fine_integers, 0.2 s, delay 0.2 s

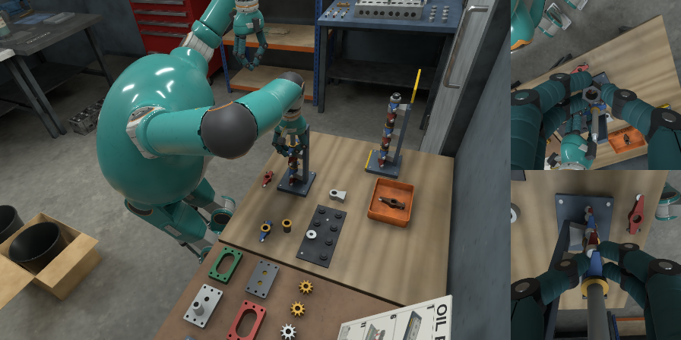R 401 -98 163, -3 17 -99, -97 22 6, 8, tips 0 -13 146, 12 10 147, -12 13 147. L 295 57 371, -2 0 -100, 76 65 -1, 7, tips 0 12 145, 12 -12 146, -12 -13 147. Base. Camera 431 -844 780, -14 72 -68, 99 9 -10
40093,-9825,16316,-18920,23879,2285,765,0,-1332,14558,1151,1016,14688,-1151,1269,14748,29450,5717,37074,-13102,-28367,72,720,0,1186,14483,1152,-1169,14581,-1151,-1320,14683,0,0,0

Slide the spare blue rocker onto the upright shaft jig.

40091,-9824,16309,-18919,23885,2268,2370,0,-2172,14490,1151,1918,14616,-1152,2079,14652,29485,5732,37080,-13101,-28366,78,0,0,637,14245,1152,-749,14414,-1151,-713,14480,1,-1,0
